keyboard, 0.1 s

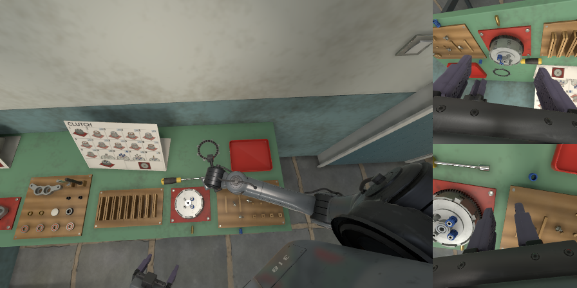R -10 887 160, -3 99 11, 93 -1 38, 31. L -190 794 -147, 20 83 52, -95 2 32, 94. Base. Head -39 69. Camera 1803, 0 93 36, 100 0 0

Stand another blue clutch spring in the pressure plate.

R> d18 f13 w19 k2 e6
